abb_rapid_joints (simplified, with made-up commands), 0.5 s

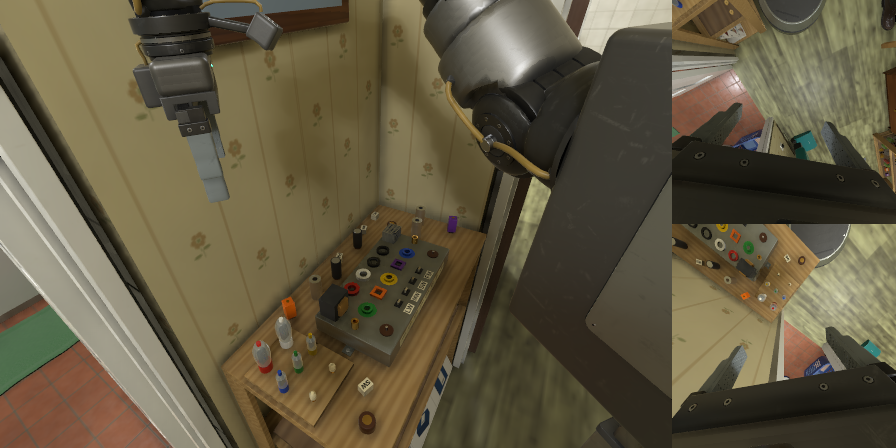R joints -19 135 36 120 -73 40 149, 404 -385 516, 0 0 -100, 0 100 0, 110. L joints 121 3 -111 78 -78 35 163, 560 60 453, 0 0 -100, 0 100 0, 110. Torso joints 875. Base. Camera 369 -6 671, -22 -79 -58, -95 31 -6
T_ROB_R: MoveAbsJ [-19.2,135.3,36.3,120.4,-72.6,40.1,149.0], v10, fine, tool0;
T_ROB_R: g_MoveTo 110.0;
T_ROB_L: MoveAbsJ [121.4,2.7,-111.4,78.0,-77.8,34.7,163.1], v10, fine, tool0;
T_ROB_L: g_MoveTo 110.0;
Set_torso [874.6];
Set_base [0.0,0.0,0.0];

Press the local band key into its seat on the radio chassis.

T_ROB_R: MoveAbsJ [-19.2,135.2,36.3,120.5,-72.6,40.0,149.1], v400, fine, tool0;
T_ROB_L: MoveAbsJ [121.4,2.8,-111.3,78.2,-77.8,34.6,163.2], v400, fine, tool0;
Set_base [0.0,0.0,-17.2];
